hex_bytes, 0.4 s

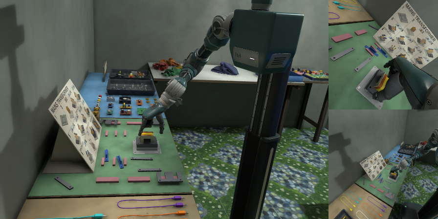R -24 549 1151, -1 100 4, -95 0 -31, 58, tips 16 -3 124, 15 98 126, 6 44 74, -10 40 66, -22 39 60. Base. Camera 644, 2 35 93, 100 -7 0

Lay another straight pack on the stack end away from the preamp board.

AA58EC8FF7CF83A20EAC27FF89D73080174A72B800800800800800800800800800800800800
